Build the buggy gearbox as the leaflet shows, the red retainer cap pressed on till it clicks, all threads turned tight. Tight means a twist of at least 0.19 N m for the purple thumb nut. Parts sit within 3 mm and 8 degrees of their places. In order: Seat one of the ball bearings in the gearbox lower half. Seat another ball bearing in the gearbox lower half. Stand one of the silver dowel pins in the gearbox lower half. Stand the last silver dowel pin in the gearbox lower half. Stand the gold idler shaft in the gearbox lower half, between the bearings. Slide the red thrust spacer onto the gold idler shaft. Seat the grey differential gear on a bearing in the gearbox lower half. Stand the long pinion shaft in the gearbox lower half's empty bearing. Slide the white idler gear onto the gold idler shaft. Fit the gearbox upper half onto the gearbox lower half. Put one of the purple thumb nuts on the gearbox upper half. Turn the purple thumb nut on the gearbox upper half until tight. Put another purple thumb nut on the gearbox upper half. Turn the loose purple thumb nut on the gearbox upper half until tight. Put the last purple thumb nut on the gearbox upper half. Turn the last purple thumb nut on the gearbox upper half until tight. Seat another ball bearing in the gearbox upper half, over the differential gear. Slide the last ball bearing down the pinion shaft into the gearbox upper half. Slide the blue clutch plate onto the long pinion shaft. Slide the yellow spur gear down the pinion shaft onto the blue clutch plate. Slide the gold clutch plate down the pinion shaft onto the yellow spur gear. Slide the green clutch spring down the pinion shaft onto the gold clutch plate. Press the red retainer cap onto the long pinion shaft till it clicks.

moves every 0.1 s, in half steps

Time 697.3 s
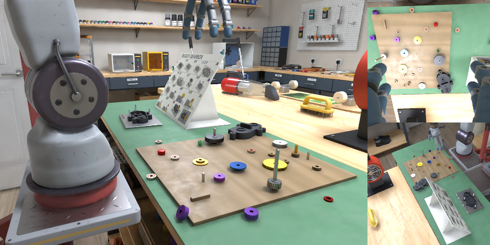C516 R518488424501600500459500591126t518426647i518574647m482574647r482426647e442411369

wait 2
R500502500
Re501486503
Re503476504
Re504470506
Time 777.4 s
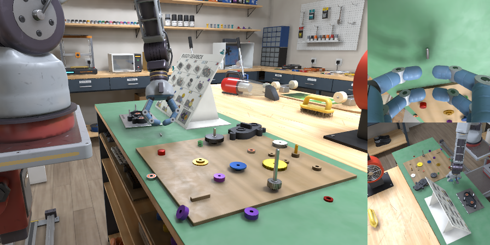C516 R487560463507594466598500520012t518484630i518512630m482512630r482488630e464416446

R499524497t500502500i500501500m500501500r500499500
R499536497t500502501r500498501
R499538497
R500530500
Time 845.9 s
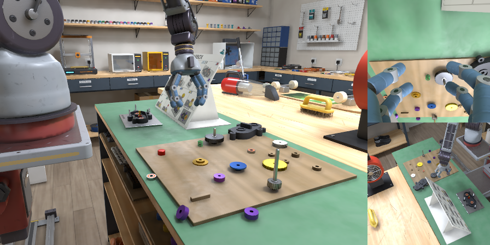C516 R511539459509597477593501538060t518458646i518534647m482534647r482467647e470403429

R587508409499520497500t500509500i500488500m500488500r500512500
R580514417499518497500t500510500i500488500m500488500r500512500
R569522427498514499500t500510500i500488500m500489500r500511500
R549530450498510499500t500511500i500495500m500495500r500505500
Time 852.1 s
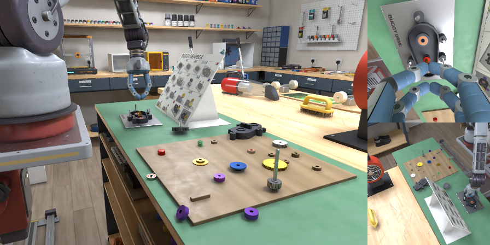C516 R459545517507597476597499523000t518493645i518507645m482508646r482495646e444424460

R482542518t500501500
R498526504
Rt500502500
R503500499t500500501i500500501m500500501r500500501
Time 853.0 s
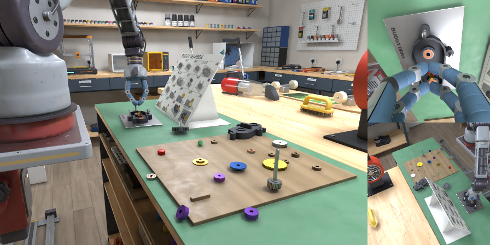C516 R457550519507597477597499523000t518494646i518506646m482507646r482495646e443428463

Rt500506497i500491496m500491496r500509496
Rt500499499i500499498m500499498r500500498
Rt500491500i500508500m500508500r500490500
Rt500489501i500512501m500511501r500487501
Ri500510501r500489501
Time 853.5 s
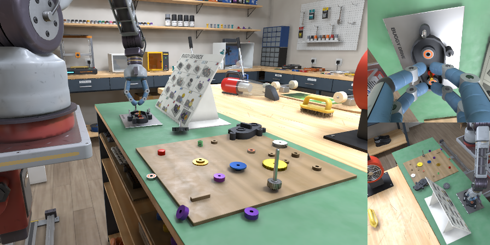C516 R457550519507597477597499523008t518487646i518512646m482513646r482488646e443428463

Rt500496500
Rm500502500
hold
Rm500499500r500501500
Rr500501500
R500494500
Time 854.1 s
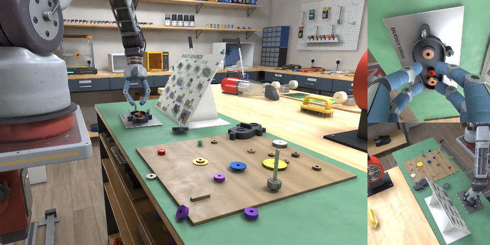C516 R457550519507597477597499523018t518483646i518517646m482517647r482483647e443428463

R500484500
R500476500
R500476500
R498484499
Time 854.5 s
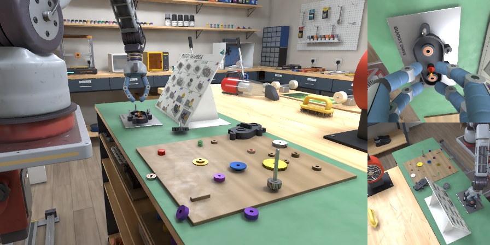C516 R457546519507597477597499523018t518483646i518517646m482517647r482483647e443426461

hold
R500498500
hold
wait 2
R507486495501502498500
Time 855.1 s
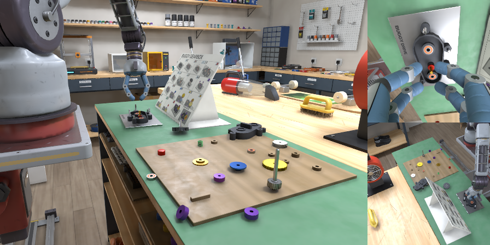C516 R457545519507597476597499523018t518483646i518517646m482517647r482483647e442425461

R516472485499504497500
R537466465499510497500
R557476446496516498500
R575482428493522497500
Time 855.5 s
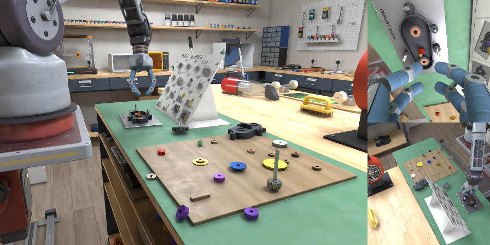C516 R466539510506597475599497515018t518483646i518517646m482517647r482483647e446419456

R583490420492526494500
R588494416492530494500
R588500416491532496500
R587508418489532495500
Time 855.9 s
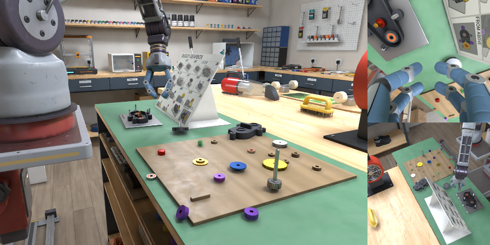C516 R485539492503595468600494493018t518483646i518517646m482517647r482483647e457415449

R585516421489530495500
R574528429491524496500
R561540443495520497500
R537544465496514498500
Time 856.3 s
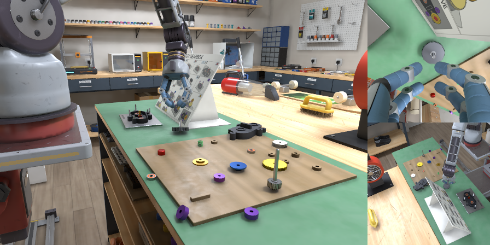C516 R499545479499593463597491476018t518483646i518517646m482517647r482483647e468416446

R519542483496508498500
R504524495
hold
R500500500
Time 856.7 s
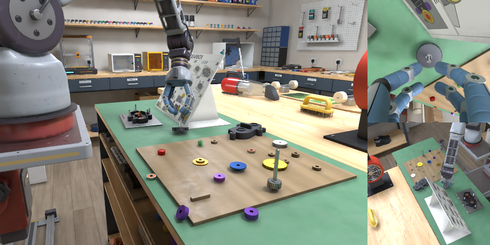C516 R500549477499592462596490474018t518483646i518517646m482517647r482483647e471420447

hold
R500502500
R500510496
R500520491
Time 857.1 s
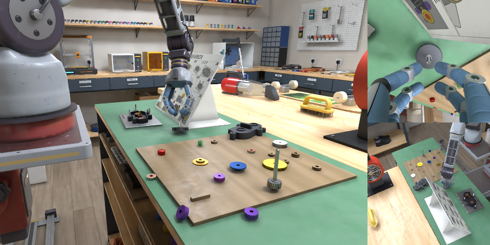C516 R500551477499592462596490474018t518483646i518517646m482517647r482483647e471420447

R502530487
R500536487
R502532487
R502522492
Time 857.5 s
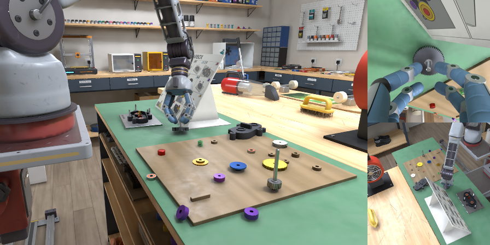C516 R501557474499592462596490474018t518483646i518517646m482517647r482483647e473423449

R500512496
hold
R500500500
hold
Rt500501500i500499500m500498500r500502500
Rt500505500i500496500m500495500r500505500
Rm500495500
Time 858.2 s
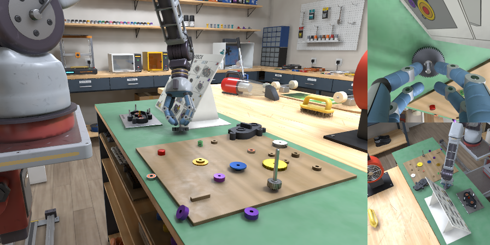C516 R501558474499592462596490474015t518485646i518516646m482515647r482485647e473424449

Rt500505500i500496500m500495500r500505500
Rt500505500i500495500m500494500r500505500
Rt500505500m500495500r500505500
Rt500505500i500495500m500494500r500505500
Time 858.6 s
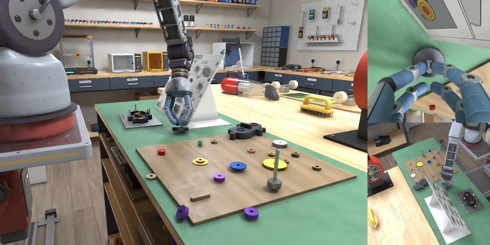C516 R501558474499592462596490474005t518491647i518512647m482509647r482491647e473424449

Rt500499500i500500499m500495500r500505500
Rt500503498i500493497m500495497r500505497
Rt500508496i500488494m500490494r500510494
Rt500511495i500484493m500486492r500514492
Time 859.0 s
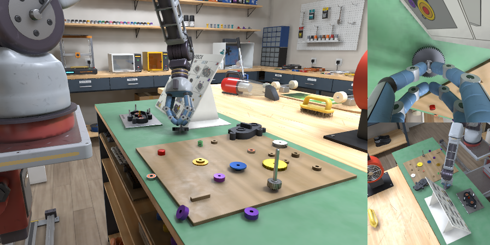C516 R501558474499592462596490474003t518491646i518510646m482506646r482494646e473424449

R500492500i500486494r500513494
R501484503i500486494
R500476504
R499476506
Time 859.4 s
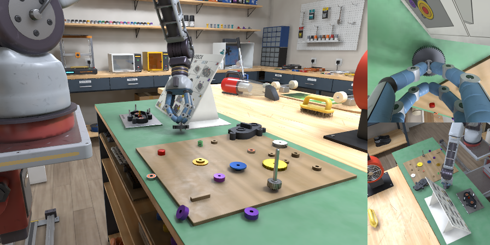C516 R501556474499592462596490474002t518492646i518510646m482505646r482494645e473423448

R498482504
hold
hold
hold
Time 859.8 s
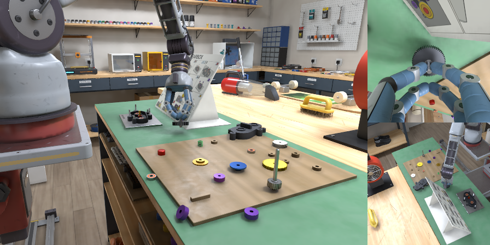C516 R500553475499592462596490474002t518492646i518510646m482505646r482494646e472421448

R498480504
R490458511503502499500
R466446533507506499500
R443448554509510500500
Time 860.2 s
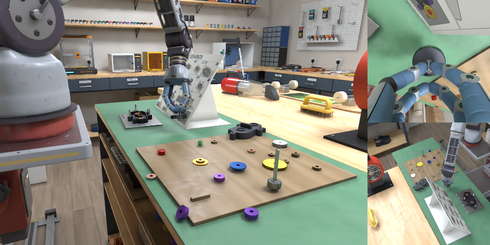C516 R498547478499593464596490472002t518492646i518510646m482505646r482494646e469417446

R422462573511514501500
R411476583515516501500
R405490590517518502500
R403496591518518500500
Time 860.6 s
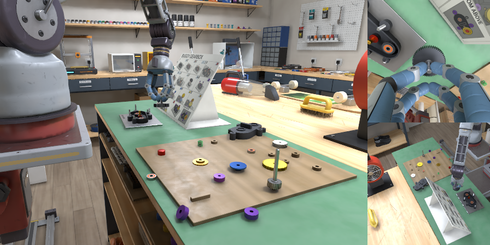C516 R482541492496596472593493463002t518492646i518510646m482505646r482494646e458415448

R404506593518518500500
R405510592516518499500
R413522582513516500500
R427532567512510499500
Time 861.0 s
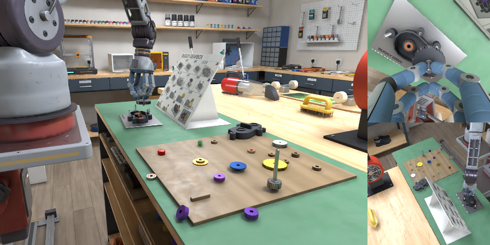C516 R460543514494599485586498450002t518492646i518510646m482505646r482494646e448419455

R458540542507506499500
R482540518
R496526505
hold
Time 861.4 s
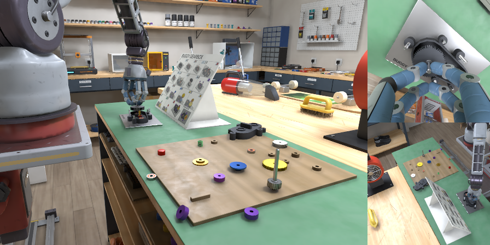C516 R454551520494599488585499448002t518492646i518510646m482505646r482494646e445424459

R503500499502500501500
R503500499
hold
R498502499
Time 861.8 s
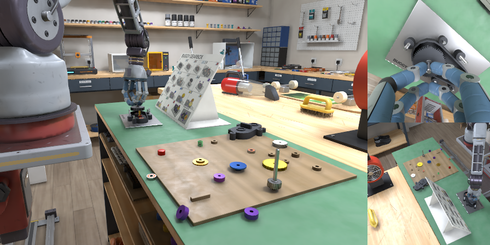C516 R454551520493599488585499448002t518492646i518510646m482505646r482494646e446424459

R498506499505500498500
R499510497508500497500
R501512498
R500512500503500499500
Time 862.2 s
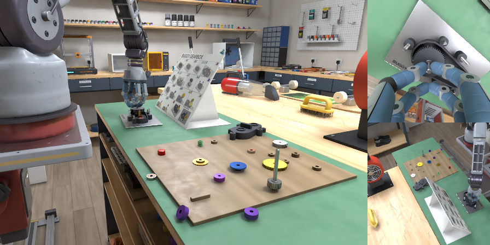C516 R454553519495600492585500448002t518492646i518510646m482505646r482494646e445423459

hold
hold
hold
R500502500
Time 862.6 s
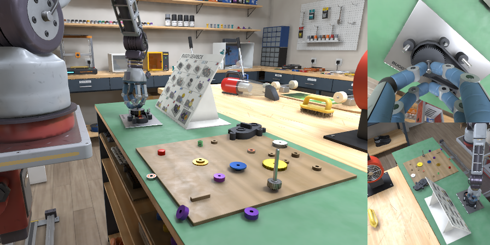C516 R454554519495600492585500448002t518492646i518510646m482505646r482494646e445424459

R502504501
R502504501
R500502500
hold
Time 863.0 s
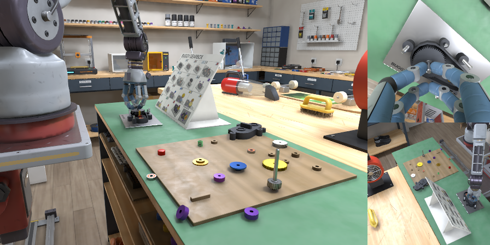C516 R454554520495600492585500448002t518492646i518510646m482505646r482494646e445424459

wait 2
Rt500506498i500493498m500493497r500506497
Rt500501500i500499500m500499500r500501500
Rt500499500i500501500m500501500r500499500
R500502500
Rt500499499i500501499m500501499r500499499
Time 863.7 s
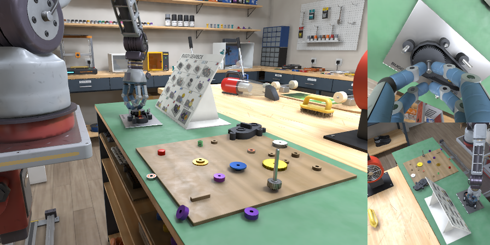C516 R454555520495600492585500448006t518490647i518512646m482507646r482493646e445424459

Rt500499500
Rt500495500i500505500m500505500r500495500
Rt500493500i500507500m500508501r500492501
Rt500495500i500505501m500508501r500492501
hold
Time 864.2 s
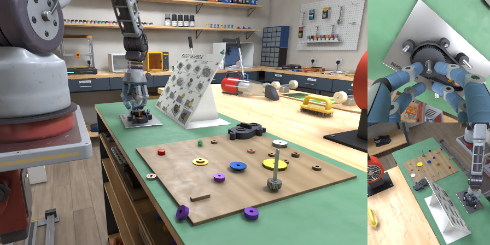C516 R454555520495600492585500448018t518484646i518518646m482514646r482486646e445424460

Ri500499500m500503500
Ri500499500
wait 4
R500488500
R500468500
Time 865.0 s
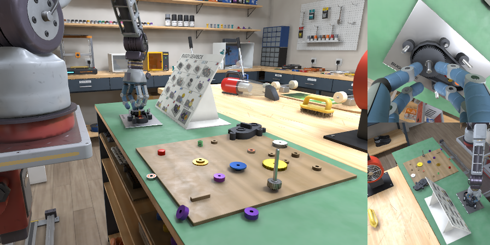C516 R454554520495600492585500448018t518483647i518517647m482517646r482484646e445424459

R507444490500498500500
R521424470499494502500
R540422441497492501500
R555440413497488501500
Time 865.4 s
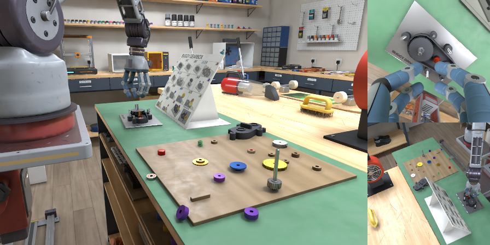C516 R457542515494600492587501450018t518483647i518517647m482517646r482483646e447413450

R568462395497486501500
R575476387497486501500
R576486385495484502500
R576494385495482502500
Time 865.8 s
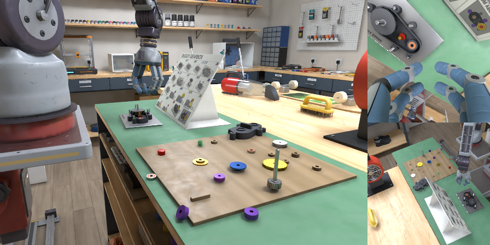C516 R473534490495599490592501460018t518483647i518517647m482517646r482483646e454403436

R576498385496482500500
R576498385496482500500
R575500387494480499500
R577500386494478499500
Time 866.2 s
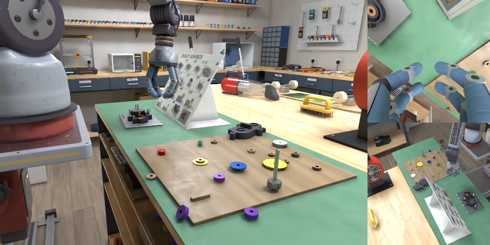C516 R489534466495599486596501473018t518483647i518517647m482517646r482483646e461397425

R576500385496478500500
R576498385495480502500
R575500387494480499500
R576500388494478499500
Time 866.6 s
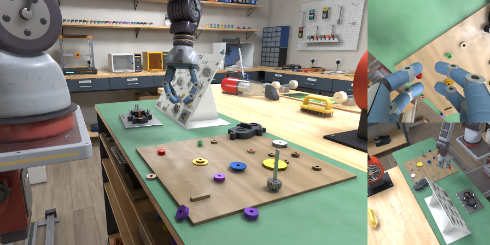C516 R505534442497598483599501488018t518483647i518517647m482517646r482483646e469394414

R576500388494478499500
R576500388494480499500
R576498388495480497500
R578498389495480497500
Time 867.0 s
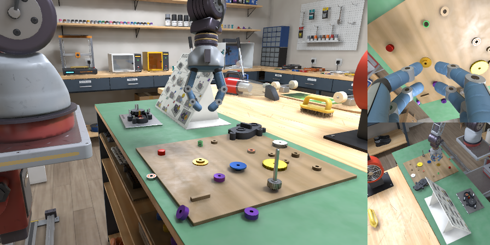C516 R521533418500598479600501503018t518483647i518517647m482517646r482483646e476394403

R578500389496482498500
R578502389496484498500
R577502386495484497500
R576506388495484497500
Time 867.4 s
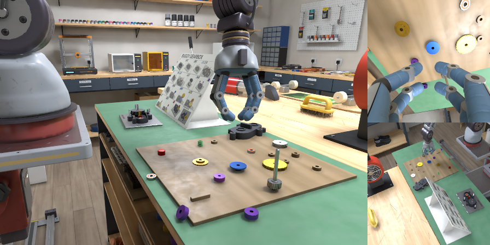C516 R536533394503597477599500515018t518483647i518517647m482517646r482483646e484395391

R574512394496486498500
R569520403496490498500
R555526424496492498500
R537532451496494498500
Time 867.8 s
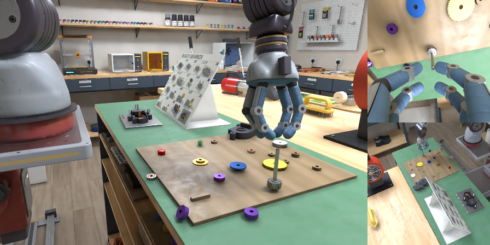C516 R550537373505597476597501523018t518483647i518517647m482517646r482483646e493399382

R520526476
R509514491
hold
hold
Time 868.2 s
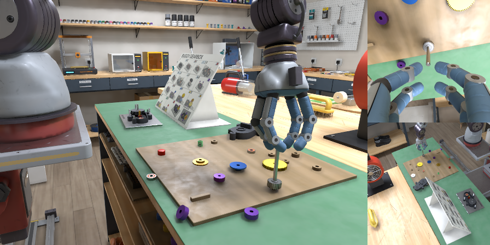C516 R552541370506597475597500524018t518483647i518517647m482517646r482483646e496402381

R500512500
R500524500
R500536500
R500540500
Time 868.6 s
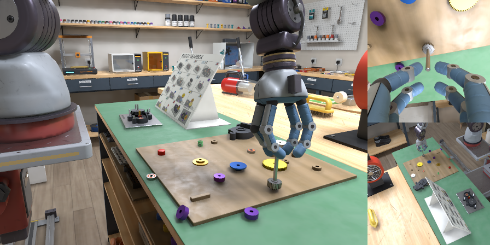C516 R552545370506597475597500524018t518483647i518517647m482517646r482483646e499404381

R500536500
R500524500
R498512499
hold
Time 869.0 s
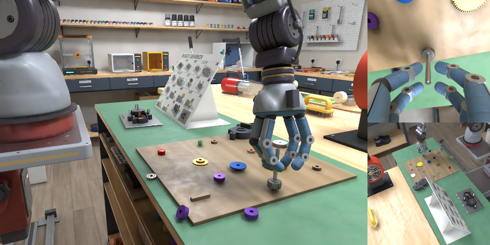C516 R552551370506597475597500524018t518483647i518517647m482517646r482483646e503407381

R500500500
hold
Rt500502500i500498500m500499500r500501500
Rt500505500i500495500m500495500r500504500
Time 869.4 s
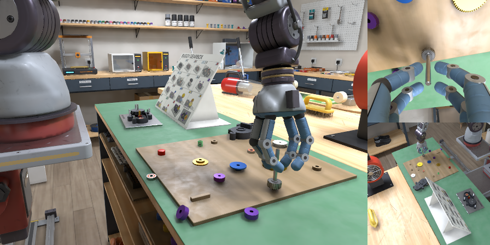C516 R552551370506597475597500524016t518485647i518516647m482516646r482484646e503407381

hold
Rt500505500i500495500m500495500r500504500
Rt500505500i500495500m500495500r500505500
Rt500505500i500495500m500495500
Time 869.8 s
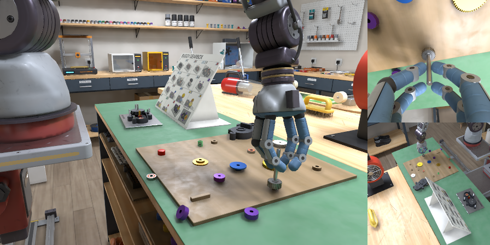C516 R552551370506597475597500524005t518490647i518512647m482510647r482489646e503407381

Rt501500500i500499500m500495500r500505500
Rt500499499m500495500r500505500
Ri500500499m500496500r500505500
Rt500505498i500494498m500497498r500503498
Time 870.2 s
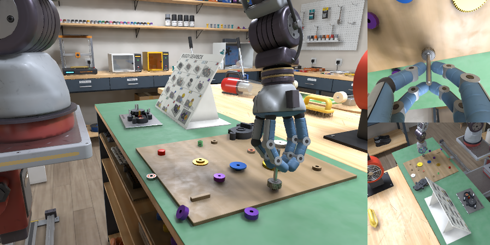C516 R552551370506597475597500524006t518489646i518511647m482507647r482493647e503407381

Rt500508498i500489496m500492496r500507496
Rt500507499i500491497m500494497r500505497
hold
R500492500t500505498
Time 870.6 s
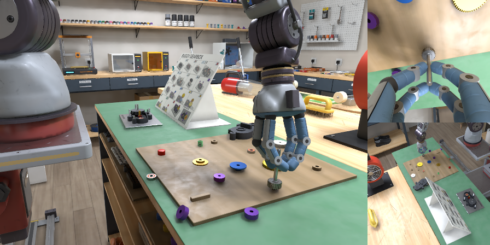C516 R552551370506597475597500524003t518491647i518511647m482506646r482493646e503407381

R500484500t500506497i500491496m500494497r500506497
R500478500i500490496
R500476500
R500482500m500493497r500507497
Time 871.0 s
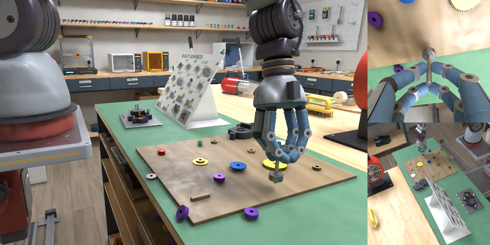C516 R552547370506597475597500524003t519491647i518510647m482506646r482493646e500405381

Rt500507496i500488495m500492496r500508496
Rt500508496i500487494m500490495r500510495
Rt500509496i500485494m500489495r500511495
R499498502t500510495i500484492m500487493r500512494
